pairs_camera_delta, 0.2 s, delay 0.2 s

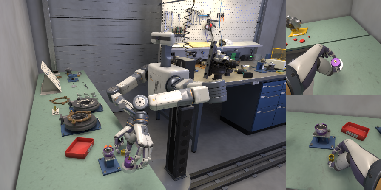R -111 306 1070, 10 97 -21, -98 6 -20, 18, tips 15 23 124, 15 68 125, 7 45 64, -10 42 57, -22 41 52. L -47 247 754, -44 90 7, -55 -33 77, 41, tips 16 -22 125, 21 -68 126, 4 -88 125, -12 -89 122, -27 -88 109. Base. Camera 1503, 2 -94 -35

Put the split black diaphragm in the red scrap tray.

R: position x=-11 y=-46 z=-27 rotation rx=+0.0 ry=-3.5 rz=-1.3 grip=+1 thumb thumb_x=+0 thumb_y=+0 thumb_z=+0 index index_x=-1 index_y=+3 index_z=+0 middle middle_x=-1 middle_y=-1 middle_z=+9 ring ring_x=+0 ring_y=-1 ring_z=+5 little little_x=+1 little_y=-2 little_z=+6 | L: position x=+0 y=+0 z=+0 grip=-15 thumb thumb_x=+2 thumb_y=-16 thumb_z=-3 index index_x=-1 index_y=+16 index_z=-5 middle middle_x=+0 middle_y=+0 middle_z=+0 ring ring_x=+0 ring_y=+0 ring_z=+0 little little_x=+0 little_y=+0 little_z=+0 | base forward=+0 left=+0 turn_left=+0.0
